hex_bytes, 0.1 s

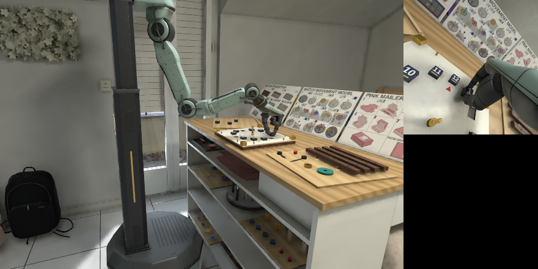R 387 320 1299, 10 99 -6, 94 -8 33, 10, tips 20 37 148, 21 76 150, 8 54 76, -14 52 67. Base. Camera 371, 0 25 97, 100 0 0

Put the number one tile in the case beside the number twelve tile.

8047FD80A811808801FFF800800800800800800800800800800800800800800800
